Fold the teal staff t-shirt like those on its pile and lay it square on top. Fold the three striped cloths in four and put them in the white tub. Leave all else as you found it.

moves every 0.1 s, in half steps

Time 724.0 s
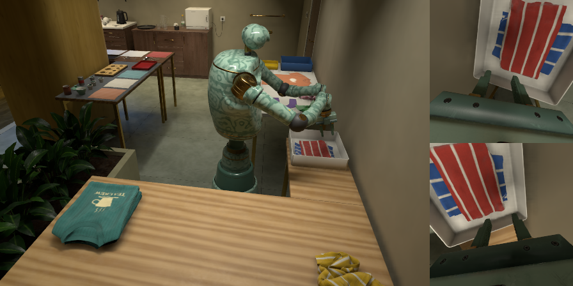C531 R661708617526596491595473485044e600663567 L667708655526596490405527515044e616677720

R475478504 L477476503
R490492503 L491492500500500500500
L498500501
hold
hold
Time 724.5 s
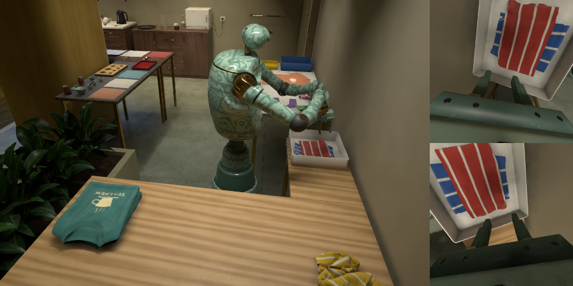C531 R658706618526596491595473485044e600662566 L664706656526596490405528516044e616677721

B500498494
B501495484
B502491472
B503487461
B504484452
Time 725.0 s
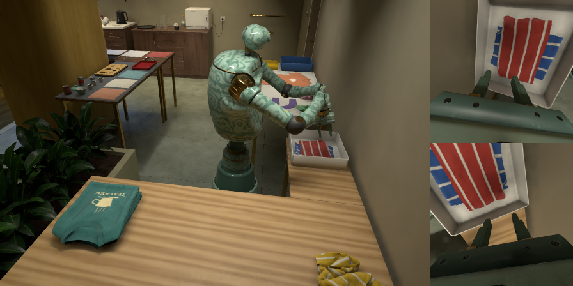C531 R655706605525596489594473478044e593662557 L664706643525596488407528523044e621677711

B504481443
R497498499499500498500 B504479435
B504477428
B504476424
B505475423
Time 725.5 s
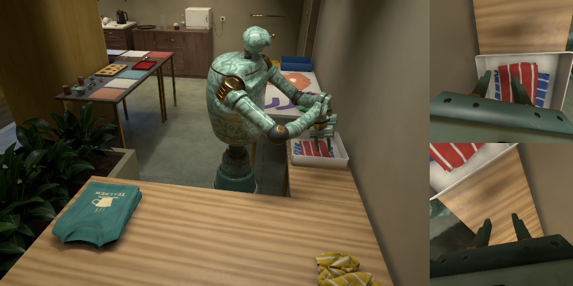C531 R638705565522596482585472455044e566662534 L656706599522596483415527545044e632677676

B505474422
B505474421
B504475424
B504477428
B504479435
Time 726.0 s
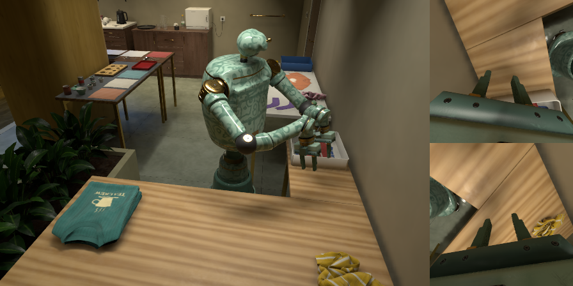C531 R607705526516596477569472433044e530662517 L634706553516596477431527567044e633677634

B504481442
R501500502 B503484451
B503488462
B502491472
B501494483
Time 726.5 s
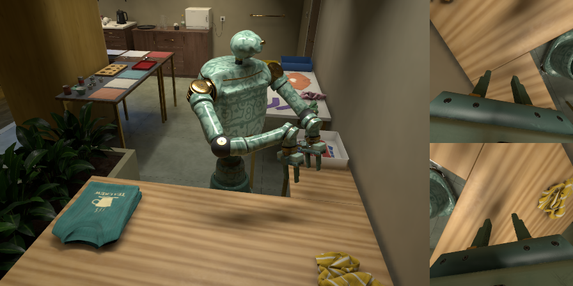C531 R584706508512596474557472422044e506662511 L615705530512596475444527578044e628677610

B501498493
R501498502 B503499492
B506498482
B509497470
B513496459
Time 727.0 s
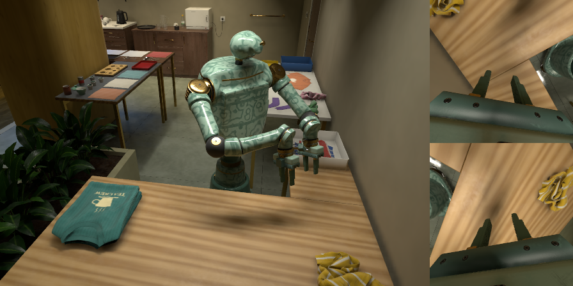C531 R577705502510596474552472419044e500662510 L610705523510596474449528581044e627677601

B517495449
B519493441
B521492434
B523492428
B524491423
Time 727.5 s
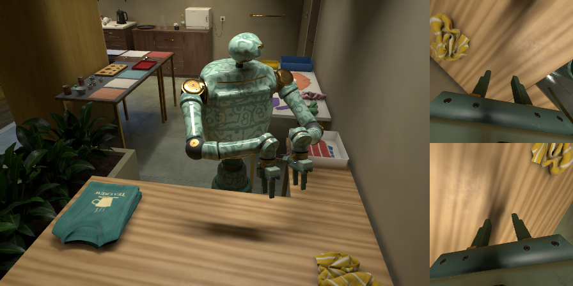C531 R551705482504596472532472410044e478662507 L588705495504596472468528591044e622677567

B525491421
B525491422
B525491423
B523491426
B522492431
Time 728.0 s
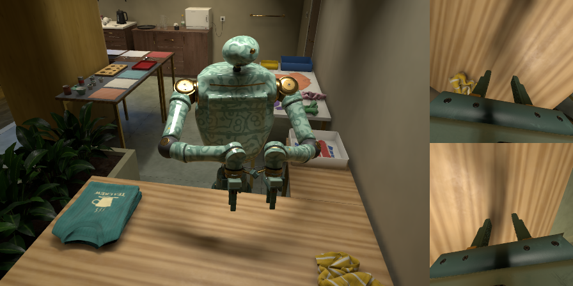C531 R512706465496596472505472404044e450662511 L551706467496596472496527596044e605677527

B520493438
B517494446
B514495455
B511496466
B508498476
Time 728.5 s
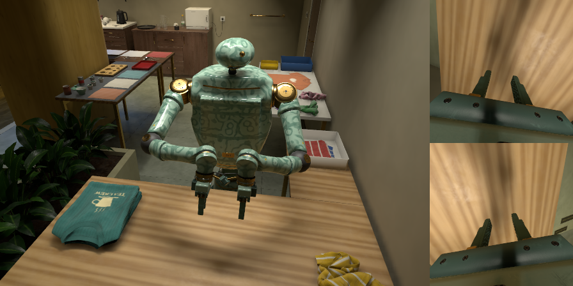C531 R485706462491596473487472405044e432662518 L523706456491596474514527595044e588677504

B504499488
hold
hold
hold
hold
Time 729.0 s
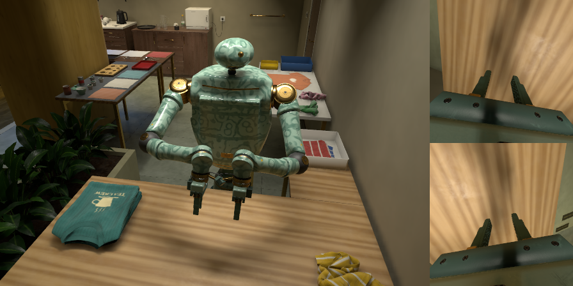C531 R482705462490596473485472405044e430662519 L520705455490596474516528595044e586677502

L504500500500498500500
L532500496504486503500
L562500492506474506500
L575502492506470506500
L575506492506468506500
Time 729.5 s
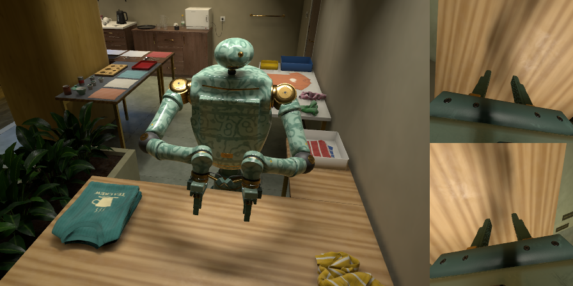C531 R482705461490596473485472405044e430662519 L531706454491596475500525597044e594677503

L572506491507468505500
L570506490507468505500
L570508492507468505500e542502519
L570508492506468506500
L570510490505466504500
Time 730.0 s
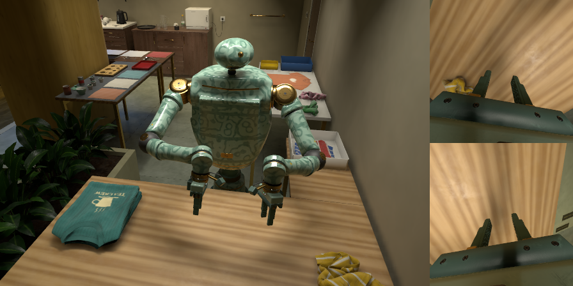C531 R482706461490596473485472405044e430662519 L550708451492597479470518594044e606677508

L565510490506468503497
L566512492506468503500
L564514493505468504500
L565514490505466504500
L562514492505468504500
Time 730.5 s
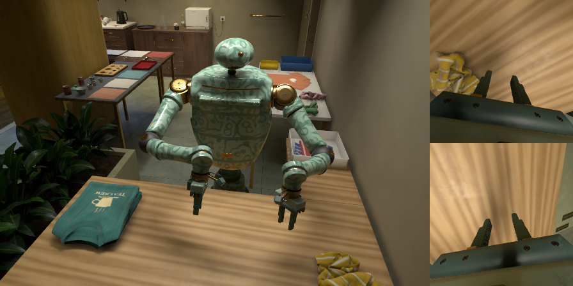C531 R482705461490596473485472405044e430662519 L568712448494598482442511581041e616675512

L562516492506468503500e520500516
L559518491506468503500
L559520491504468503500
L559520491504468503500
L557520492505468502500
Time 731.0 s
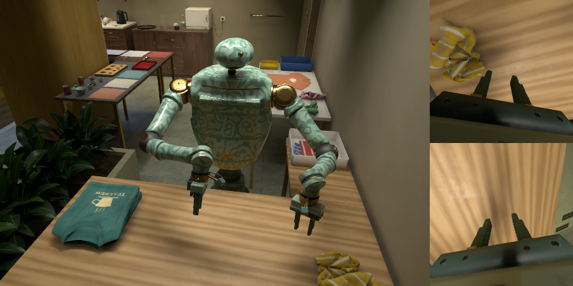C531 R482705461490596473485472405044e430662519 L584717446496599486420505560041e621674516

L554520491504466503500
L554522491504466503500
L553524492504468503500
L551526493504468500500
L547526495504470500500
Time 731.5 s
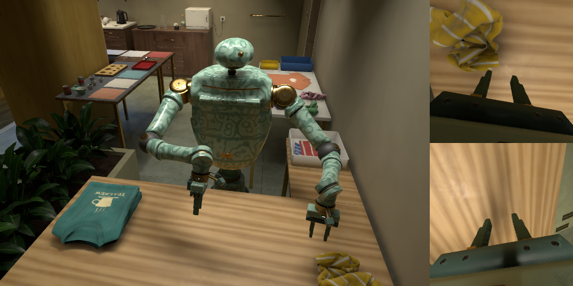C531 R482705461490596473485472405044e430662519 L599724443498599489406501533041e623674518

L529514496503482501500
L511504499500492500500
hold
hold
L506536494508498494500
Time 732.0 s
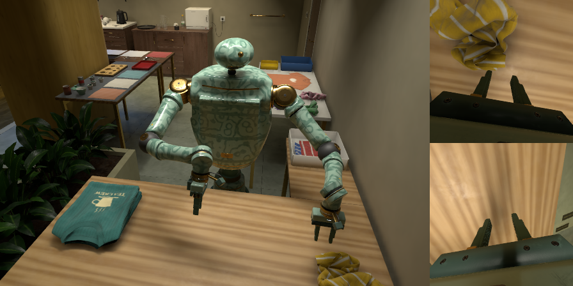C531 R482705461490596473485472405044e430662519 L602726442498599490403501524041e624674518

L514576488514494488500
L514588488512492489500
L511580492508494494500
L507560496503498496500
L503544501
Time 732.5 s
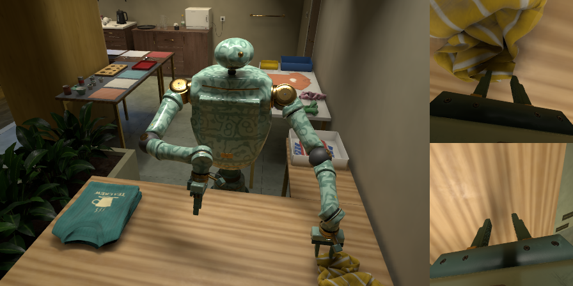C531 R482705461490596473485472405044e430662519 L606745440505600499402505520041e612676511

L500530500
L500522500500500500497
L500510500500500500508
hold
hold
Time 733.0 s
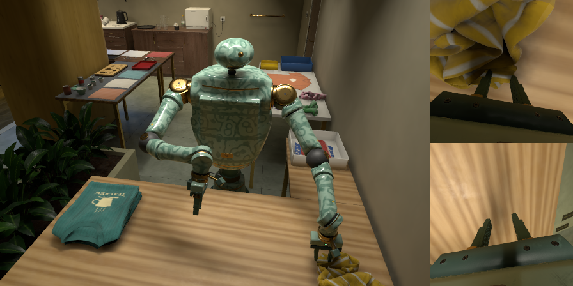C531 R482705461490596473485472405044e430662519 L606750440506600499402506520039e610677510

hold
hold
hold
L501502502
L500504500
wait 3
L499504503
hold
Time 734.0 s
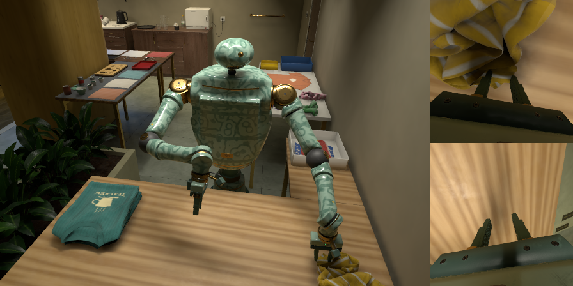C531 R482705462490596473485472405044e430662519 L606751440506600499402506520039e609677510

hold
L503504501500500500492
L506502499500500500490
L509502500500500500493
L509502500500500500490
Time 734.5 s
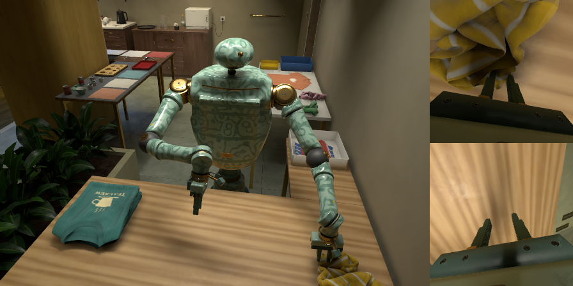C531 R482705462490596473485472405044e430662519 L607751439506600499402506520025e609677510

L509502500
L510502502500500500490
L513502500500500500490
L515504499500500500495
L512502498500500500495
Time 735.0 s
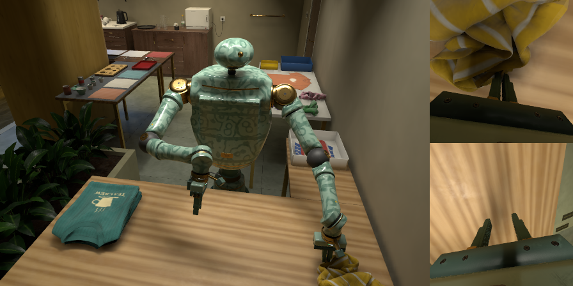C531 R482705462490596473485472405044e430662519 L609751439506600498402506520006e610676510

L507504501
hold
hold
hold
R485498510496500488500 L502484504503506510500
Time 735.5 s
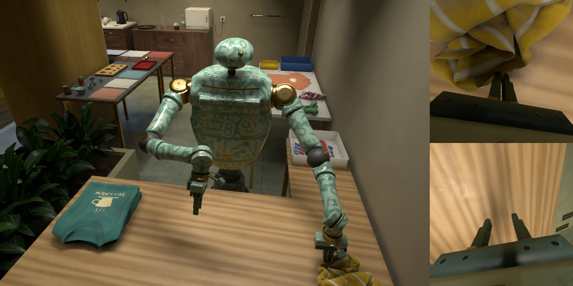C531 R482705462491596473484472405044e430662519 L610750439505600499402505520005e610676510

R470496520495500478500 L500464504506512520500
R462494527494500472500 L497452506505514513490
R464492526492500472500 L492448506500514500500
R466494525492500472500 L493448508499516494500
R469494523494498472500 L493448508499516494500
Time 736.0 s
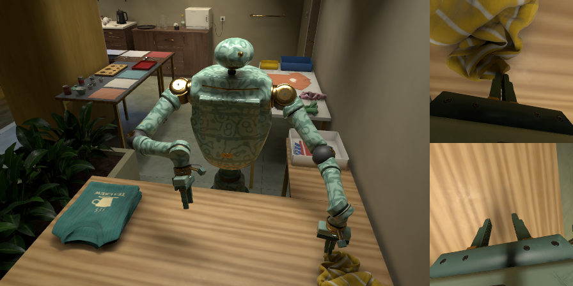C531 R473704468515593467477470407044e414666533 L609738441500600500406500533004e616674512

R473494521495498473500 L489448508499516494500
R474492523493500474500 L488446507496516493500
R477492521492500472500 L488446507496518493500
R479494520492500472500 L487444509497518490500
R483494518495500473500 L485442510497518490500
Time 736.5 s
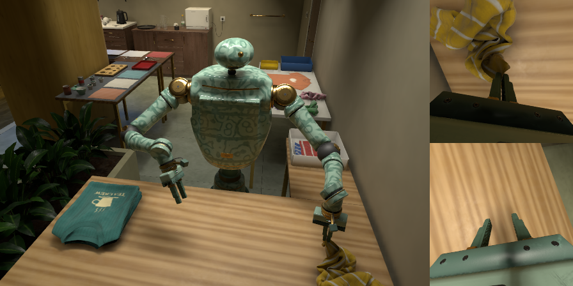C531 R466702474538584461470471409044e402668549 L605723443508600496413509548004e622672514

R485494519498500471500 L482440509495518491500
R487494518499500473500 L479440511495518491500
R487494518501500472500 L475436513494518489500
R488494520501498472500 L471434513492518489500
R488494520501498472500 L466434513492520489500
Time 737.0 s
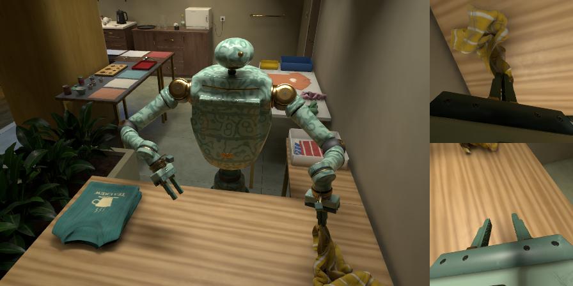C531 R463700479558571461464480409044e396668562 L598706446516598487423520561004e626667514

R489492517501500472500 L465432514492520489500e503482489
R491492516500500470500 L463430515490520490500
R491492516501500472500 L461432516489520488500
R492492515503500471500 L458432515489520488500
R494492514503500471500 L457432516487520489500e507450478
